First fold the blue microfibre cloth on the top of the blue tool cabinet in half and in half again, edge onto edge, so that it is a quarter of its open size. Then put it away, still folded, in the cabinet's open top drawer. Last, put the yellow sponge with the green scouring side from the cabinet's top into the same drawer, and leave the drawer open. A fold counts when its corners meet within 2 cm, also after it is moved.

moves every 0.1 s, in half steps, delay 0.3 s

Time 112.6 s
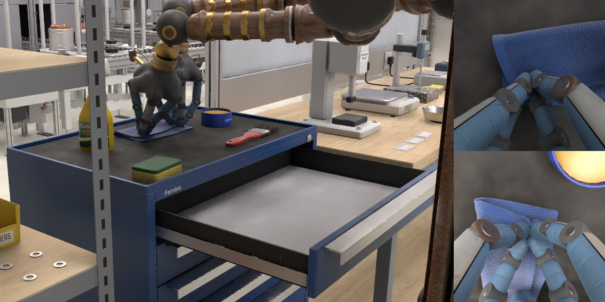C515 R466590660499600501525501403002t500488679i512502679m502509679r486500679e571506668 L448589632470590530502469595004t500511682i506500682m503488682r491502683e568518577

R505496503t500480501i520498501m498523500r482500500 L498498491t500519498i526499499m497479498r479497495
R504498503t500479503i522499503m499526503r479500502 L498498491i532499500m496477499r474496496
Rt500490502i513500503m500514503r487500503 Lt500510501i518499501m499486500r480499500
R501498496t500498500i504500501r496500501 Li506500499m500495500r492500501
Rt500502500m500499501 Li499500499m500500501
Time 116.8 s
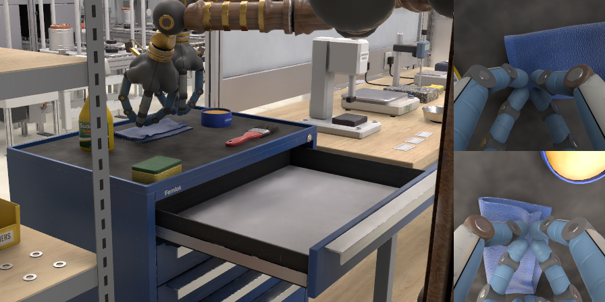C515 R468584660500600501525501403007t500487676i511500676m500513675r488500676e571502668 L446583628470590530501469595006t500513677i514500676m500488677r487500676e568514578

R501514496t500499501i501500501m500502501r498500502e493510496 L501512496t500502501i502500501m500499501r499500501
R501514496m500501500 L501514496
R501512496t500505497i492500496m500493496r507500496 L501516496t500498499i498500499m500502499r502500499
R500508498t500499501i503500502m500502502r498500501 L501510496t500494497i491500495m500509495r509500495
Lt500490495i486500492m500514492r514500492
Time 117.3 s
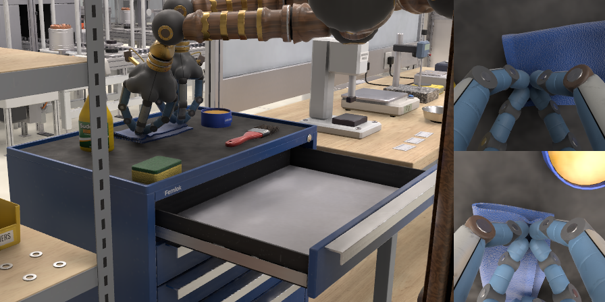C515 R468589660500600501525501403009t500485678i513500677m500514677r486500677e571505668 L445589629469590530501469595007t500514677i514500677m500488677r487500677e567517577

Rt500499501i501500501m500502501r499500501 Lt500492496i488499493m500512493r512500493
Rt500504498i493500497m500494497r506500497 Lt500504502i505499503m500494503r494500503
Rt500505497i491500495m500492496r508500496
Rt500503498i495500497m500496497r505500497
Rt500501500i498500499m500499499r502500499 Lt500501501m500496502
R500498498t500500501i500501500m501500500r500501500 L498500498m500496502r497499502
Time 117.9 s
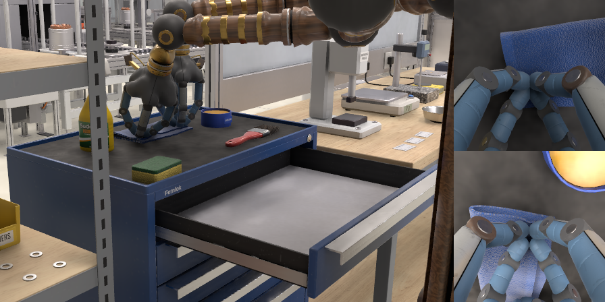C515 R468591660500600501525501403008t500486678i512500678m500514677r487500677e571506668 L445591628469590530501469595003t500512677i512500676m500489676r489501676e567518577

Ri499501500r501500500 Lm500495503r496500503
Ri499500500r501500500
Ri499500500m500499500r500500501 Lm501495503r496500502
Rt500499500m500500501
R501500496i500500501 Lm501495503
R501500494 L499502494r495501502
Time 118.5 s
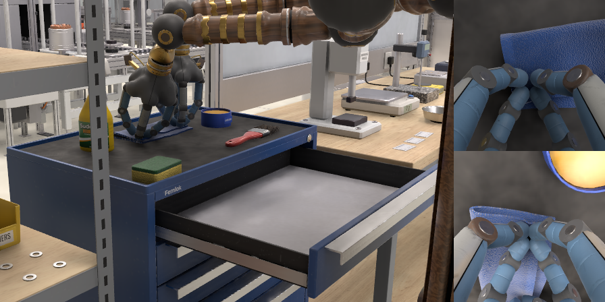C515 R468591660500600501525501403007t500487678i512500678m500513678r487500678e571506668 L445591629469590530501469595010t500516679i516500678m499486678r486499678e567518577

R502500490r499500500 L498502489m502494502
R505500487m500501500 L497502485r495501502
R507500485 L495502483m502493503
R507500483 L495504483m501493503r495500502
R505500487i501500500 L497504485
R504500493 L498504489r495499502
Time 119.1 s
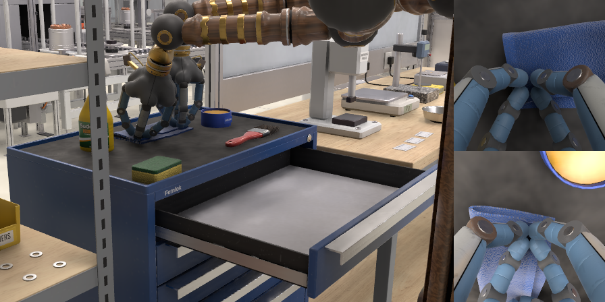C515 R468591659500600501525501403008t500486678i511500679m500514678r487500678e571506668 L445591627469590530501469595011t500516679i516500678m500485678r485501679e567518577

Lr496498502
Lm501493504
Lm501492504
R501490496t500497501i504500501m501504501r497500501 L499494494t500505500i505500501m501487504r490497503
R501468496t500479504i522500504m501521504r479500504 L499472494498500500500t500511500i510500500m501479503r483497502
R496452497t500456503i544500503m500544503r456500503 L511450486496500497500t500515500i515500500m500473502r476497501
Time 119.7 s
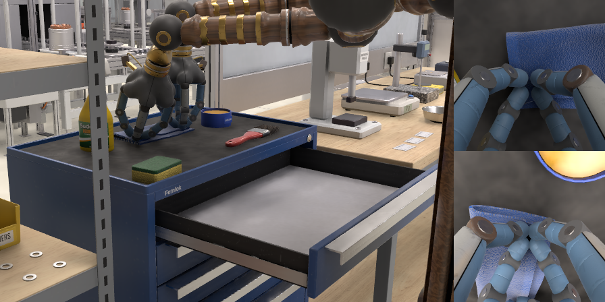C515 R469591657500600501525501403008t500486678i512500678m499514678r487500678e572507668 L444591625469590530502469595010t500516679i516500678m500485678r484502678e567519577

R491450496t500457500i545500500m500547500r455500500 L538440465493500493500t500517500i518500500m500475499r477500499
R489458494t500465497i540500498m500538498r461500498e483480493 L558440444492498490500t500518500i519500501m499486498e512476500
R487464495e481482492 L568450434491498492500t500518500i520500500m499490498r488502499e547464491
R486468497500502500500t500491499e481488492 L566458428491498492500t500518500i519500500m499490499r488501499e549456490
R489468496500506500500e483488493 L555460421488498487500t500518500i519500500m500486500r485501500e517476495
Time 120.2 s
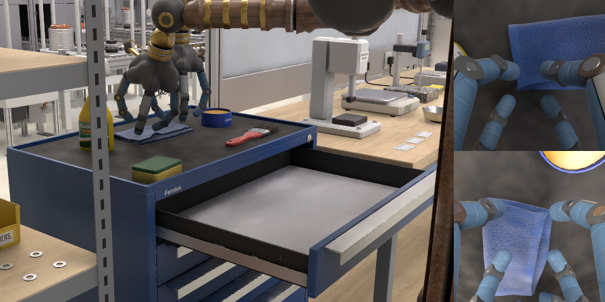C515 R468582657500600501525501403092t500443681i552500681m500555681r446500680e572503668 L449581620473592527500472596056t500533679i532500678m501458680r460499679e569513577

R491468496500510500500 L538464412485498485500t500518500i519500500m500483500r482500500e506470499
R491468496500512500500 L524470403485498485500t500514500i515500500m500486500r485500500
R493470496500512500500 L514474399486496487500
R495476495500512500500 L507484395486496487500
R496480497500512500500 L504488399487498485500m500498500
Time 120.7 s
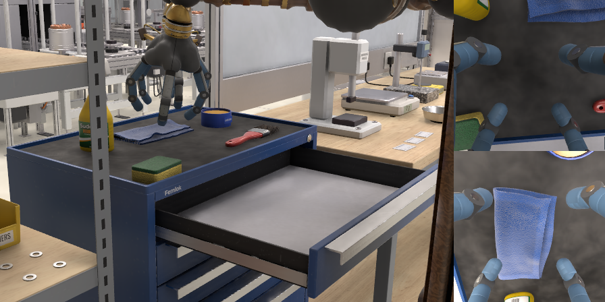C515 R465573657500600500520500402120t500430679i570500679m500570679r430500679e568497667 L464569598482597517496482598103t500562679i560500679m500440679r439500679e581504575

R498484498500510500500 L501494404488498487500
R498488498500510500500 L496498407490498490500
R499490496502510500500 L492498409491498492500
R499490496502510500500 L488498410491498492500
R499492496500512500500 L483498413492498490500
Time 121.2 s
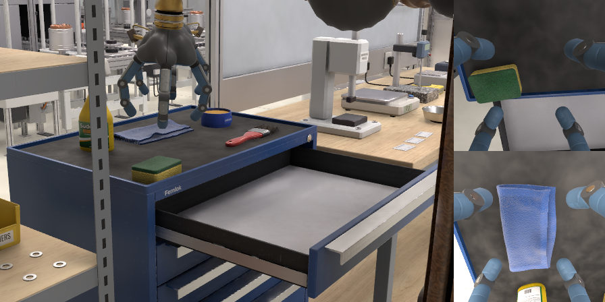C515 R463568656500600500509500400120t500430679i570500679m500570679r430500679e567494666 L466566571493600507492493599114t500567679i567500679m500433679r433500679e576497576

R498496498500510500500 L482500427491498492500
R500498498 L490500461
hold
R503496496500500500500 L503498496
L503498496
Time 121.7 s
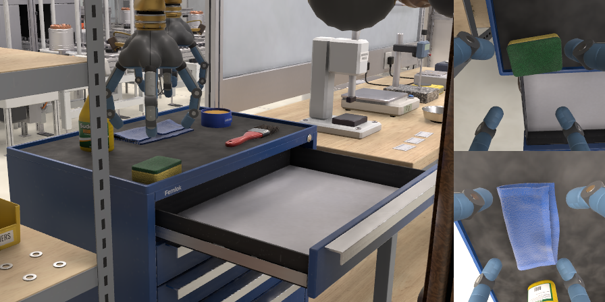C515 R463567656500600501499501400120t500430679i570500679m500570679r430500679e567494666 L462566549500600500490500600114t500567679i567500679m500433679r433500679e563495579

hold
hold
hold
hold
R501498496
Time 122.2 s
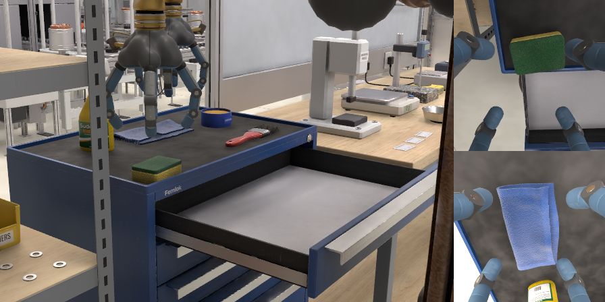C515 R463566656500600500499500400120t500430679i570500679m500570679r430500679e567494666 L462566549500600499490501600114t500567679i567500679m500433679r433500679e562496579

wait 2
Rt500499500i502500500m500501500r498500500
Rt500491502i514500500m500509502r483500501
Rt500479503i545500496m500523502r464500499
Rt500466501i561500487m500533501r442500488
Rt500472499i557500480m500531498r449500484
Rt500483497r465500484
Rt500490498i517500489r483500489
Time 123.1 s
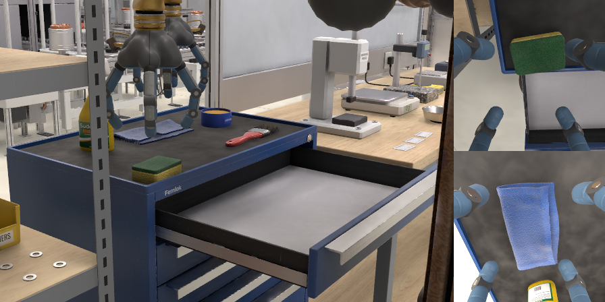C515 R463566656500600500499500400138t500421681i585500680m500579681r414500680e567494666 L462566549500600499490501600114t500567679i567500679m500433679r433500679e562496579

Rt500494498r491500493
Rt500498499i504500497r493500495
R498502491500504500500t500511500m500496500r494500496
R492510478500516500500t500514500i501500499m500490499r496500497
R488518467500526500500t500512500m500489500
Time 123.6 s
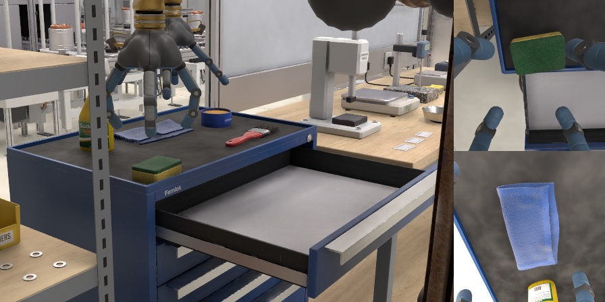C515 R463566656500600500499500400195t500389679i644500659m500609679r360500662e567494666 L462566549500600499490501600114t500567679i567500679m500433679r433500679e562496579

R487520463500530500500t500508499m500490499e476508487
R487518463500532500500t500505500m500489500
R487516465500532500500t500504500m500489500
R486518467500532500500t500505500m500488500
R489522471500534500500t500507500m500488500
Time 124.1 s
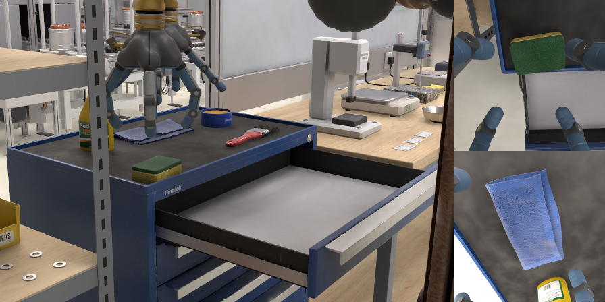C515 R460570650500600500482500402174t500404679i646500658m500597679r357500660e564495665 L462566549500600499490501600114t500567679i567500679m500433679r433500679e562496579

R493520476500534500500t500508500m500489500
R495518483500532500500t500508500m500488500e489510494
R498516489500526500500t500508500m500488500
R499514494t500507500m500488500
R501514496500502500500t500508500m500488500
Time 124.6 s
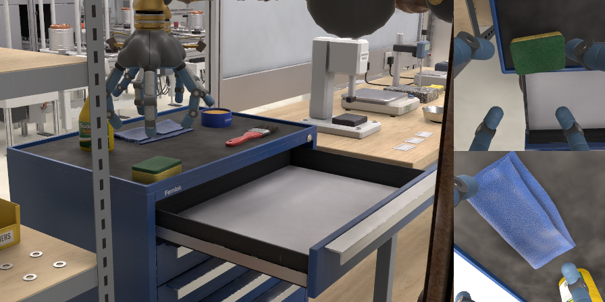C515 R457576643500600500451500413147t500414679i646500657m500580679r358500661e559499662 L462566549500600499490501600114t500567679i567500679m500433679r433500679e562497579

R500512498t500508500m500488500
R500512498t500508500m500488500
R501512496t500510500m500488500
R501512496t500512500m500488500
R501512496t500512500m500488500
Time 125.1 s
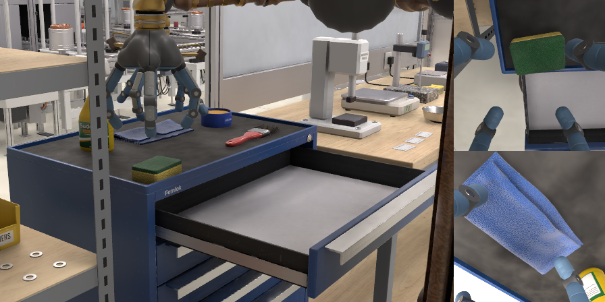C515 R457581642501600500440500420117t500426679i646500657m500562679r358500661e558501662 L462566549500600499490501600114t500567679i567500679m500433679r433500679e562496579

R501512496t500512500m500494500
R501512496t500512500m500494500
R500512498t500512500m500496500
R500514498m500499500
R501514496t500506498i498500502m500489497r497500497e498506498
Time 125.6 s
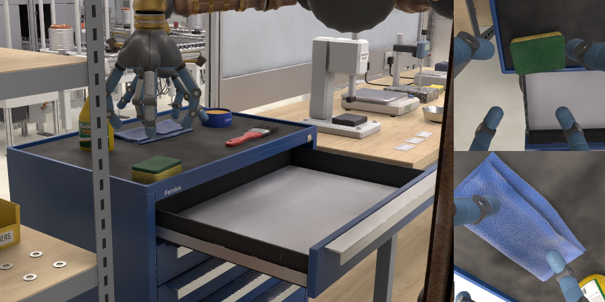C515 R457585642501600500441500420084t500443679i646500657m500546679r358500661e558503661 L462566549500600499490501600114t500567679i567500679m500433679r433500679e562496579

R503512496t500501500i499500500m500499500r496500496
R501508496t500503499m500496499
R500506498t500512496i497500502m500486494r498500499
R500508498t500502501i503500497m500503501r495500496
R501510496t500499502i503500497
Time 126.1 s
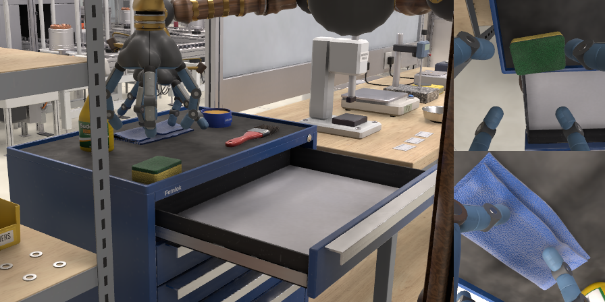C515 R457589642501600500441500419063t500456678i646500658m500538678r359500662e558505661 L462566549500600499490501600114t500567679i567500679m500433679r433500679e562496579

R501508496i507500494
hold
Rm500504501
Rm500505501
hold
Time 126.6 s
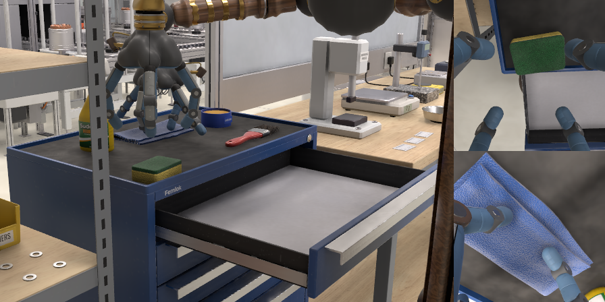C515 R457592642500600500441500420060t500459679i640500663m500539678r354500658e558507661 L462566549500600499490501600114t500567679i567500679m500433679r433500679e562496579

Rt500504500m500497501
hold
R501502496t500505500
Rt500505500m500495500
Rt500505500m500494500
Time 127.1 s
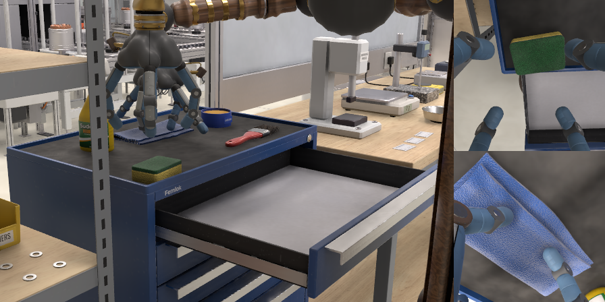C515 R457592642500600500441500419059t500461679i645500659m500539679r354500658e558507661 L462566549500600499490501600114t500567679i567500679m500433679r433500679e562496579

R500500498t500505500
Rt500505500m500495500
Rt500505500m500495500
Rt500505500m500495500
Rt500505500m500495500
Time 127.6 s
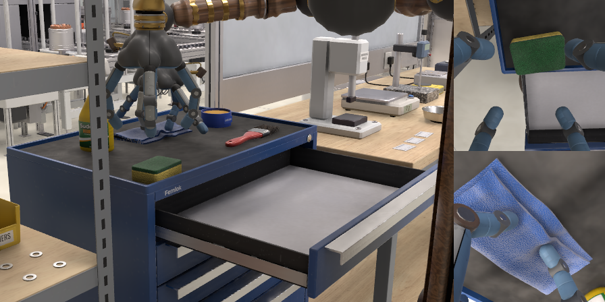C515 R457592642500600500441500419044t500469679i645500659m500532679r354500658e558507661 L462566549500600499490501600114t500567679i567500679m500433679r433500679e562496579

R501502496t500505500m500495500
Rt500505500m500495500
Rt500505500m500495500
Rt500504500m500495500
Rt500505500m500495500
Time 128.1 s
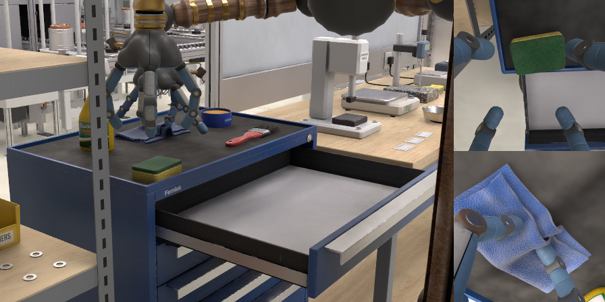C515 R457592642500600500441500420029t500476679i645500659m500525679r354500658e558507661 L462566549500600499490501600114t500567679i567500679m500433679r433500679e562496579

Rt500504500m500495500
Rt500504500m500495500
Rt500504500m500495500
Rt500505500m500495500
Rt500505500m500495500
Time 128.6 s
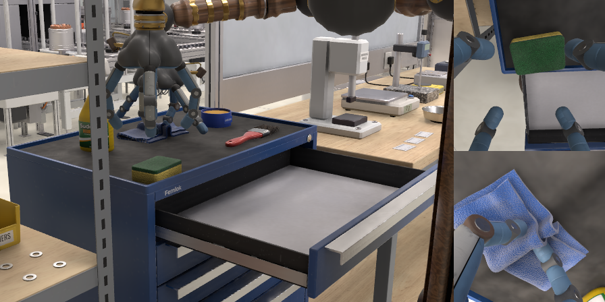C515 R457592642500600500441500419015t500483679i645500659m500518679r354500658e558507661 L462566549500600499490501600114t500567679i567500679m500433679r433500679e562496579

Rt500506500m500494500
Rt500510494i499500500m500485492r502500501
Rt500522486i497500503m500468479r505500504
R502502498t500533476i493500506m500455463r508500506
Ri492500506m500456464r508500506
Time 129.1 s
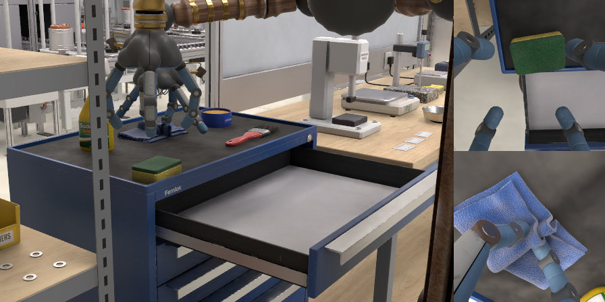C515 R456591642500600500441500419009t500487681i645500659m500515681r354500658e558507661 L462566549500600499490501600114t500567679i567500679m500433679r433500679e562496579

R501502496i491500507r508500506
R501502496i493500505r508500506
Ri493500505r508500505
Ri496500503r508500505
Ri496500502r508500505
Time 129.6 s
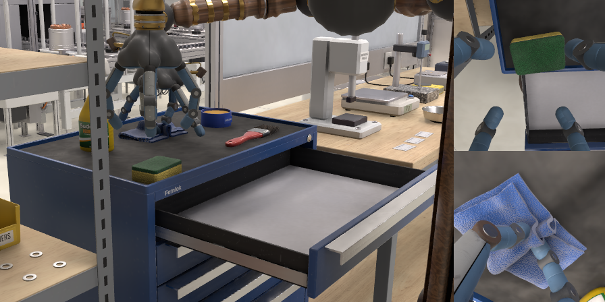C515 R457592642500600500441500420004t500489679i634500667m500513679r365500666e558507661 L462566549500600499490501600114t500567679i567500679m500433679r433500679e562496579

Ri499500500r508500505
R501494496r509500505
R501476496r508500504
R502454498502496500500r506500503e496474499
R505436503506488499500r504500502e496460499
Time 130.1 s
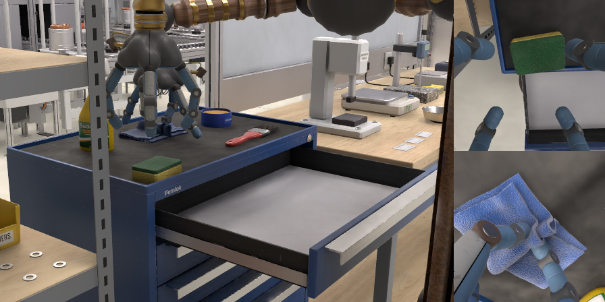C515 R457591642500600500441500420004t500489679i624500674m500513679r377500673e558507661 L462566549500600499490501600114t500567679i567500679m500433679r433500679e562496579

R509428506511480498500e502458500
R514430511511476498500e502454500
R517436518513474498500
R517454518513472497500
R515468515515470497500
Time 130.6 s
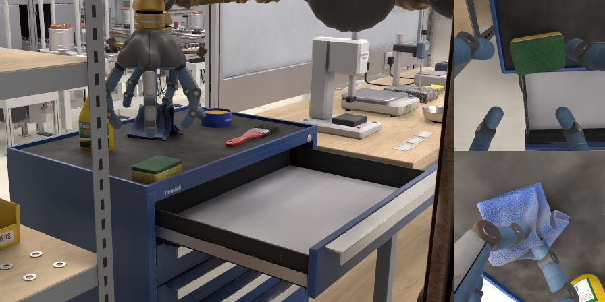C515 R458577643500600505450505413004t500489679i623500675m500513679r384500677e559498662 L462566549500600499490501600114t500567679i567500679m500433679r433500679e562496579

R516480513515468497500
R516484513515468497500
R516488511517468497500e513480505
R516490511517468497500e513480505
R514490511517468497500e515482505
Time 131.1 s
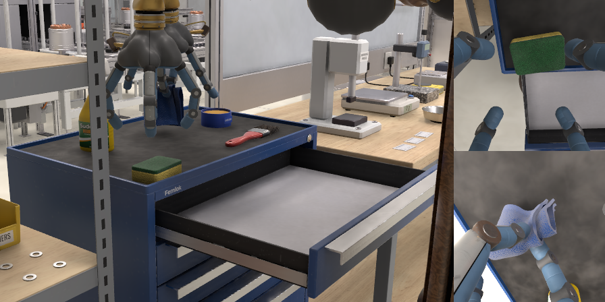C515 R462567649499598519477518404004t500488679i623500675m499512679r384500677e563489663 L462566549500600499490501600114t500567679i567500679m500433679r433500679e562496579

R514492511515468497500e517486506
R514494513515468497500e517486506
R514496511515470497500e519486506
R514496511515470499500e519486506
R513496509513474498500
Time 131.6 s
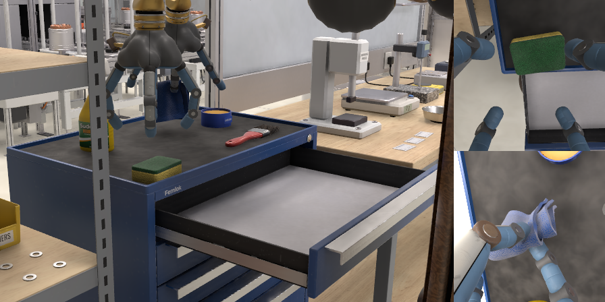C515 R466565654493594532509533406004t500488679i623500675m497512679r384500677e568483665 L462566549500600499490501600114t500567679i567500679m500433679r433500679e562496579

R508496502508486500500
hold
hold
R498498498
R500498498500500500500
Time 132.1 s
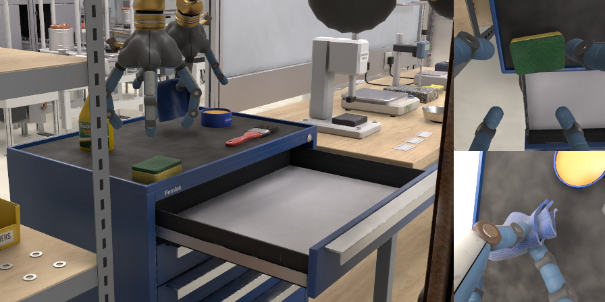C515 R469564657486591540529542414004t500488680i623500675m496511679r384500677e573478667 L462566549500600499490501600114t500567679i567500679m500433679r433500679e562496579

hold
R501502494506500501500
R502512492519500506500
R503520486529500510500
R504522480533500511500
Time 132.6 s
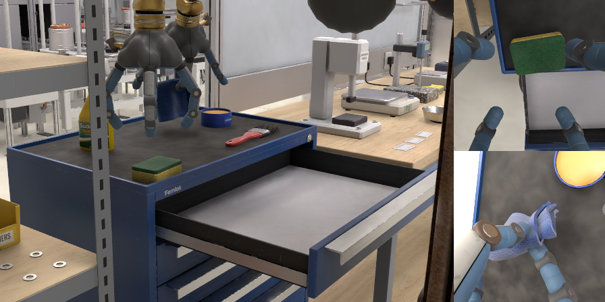C515 R469564657486590540528543414004t500488680i623500675m496511679r384500677e573479667 L462566549500600499490501600114t500567679i567500679m500433679r433500679e562496579

R507524477533500509500
R508528473531500508500t500533476
R508530469527500509500
R512530462521500508500
R515530456515500505500e461522482
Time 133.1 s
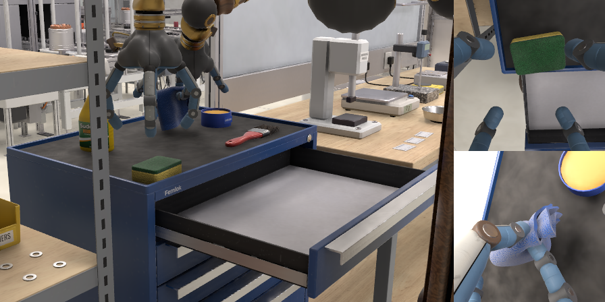C515 R469569655480577561525564427004t500487680i623500675m496511678r384500677e566479663 L462566549500600499490501600114t500567679i567500679m500433679r433500679e562496579

R515528456510500502500e463520480
R515526458506500501500
R515526458502500498500
R512524460496500497500
R512522462493500496500m504459466
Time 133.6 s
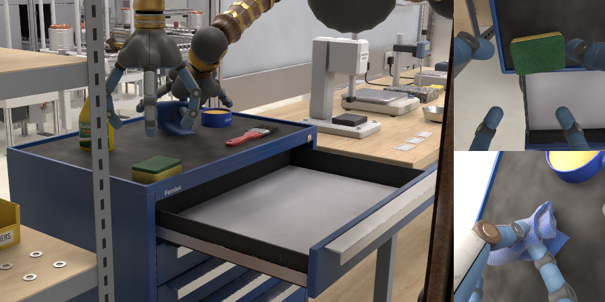C515 R473579644475563574520578440004t500487680i623500675m496510678r384500677e555484658 L462566549500600499490501600114t500567679i567500679m500433679r433500679e562496579

R511518466493500496500
R511516467491500496500
R509514473490500498500
R505506485494500499500
R501500494
